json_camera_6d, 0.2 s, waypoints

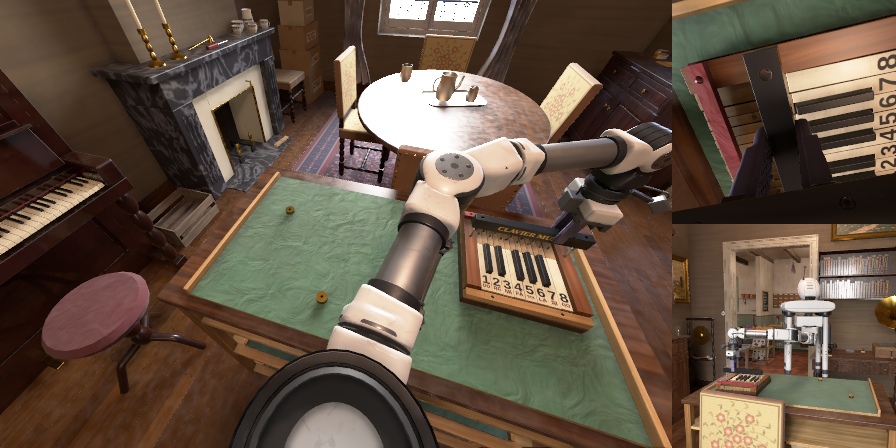R 523 23 577, 0 68 74, -29 70 -65, 21. Base. Head -1 47. Camera 573, 0 -68 -74
{"arm": {"position": [0.523, 0.023, 0.577], "rotation": [0.957, 0.212, -0.198, -0.290, 0.704, -0.648], "gripper": 0.021}, "base": [0.000, 0.000, 0.000], "head": [-0.018, 0.829]}

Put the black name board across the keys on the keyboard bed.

{"arm": {"position": [0.523, 0.031, 0.585], "rotation": [0.957, 0.213, -0.196, -0.290, 0.704, -0.649], "gripper": 0.000}, "base": [0.000, 0.000, 0.000], "head": [-0.015, 0.827]}
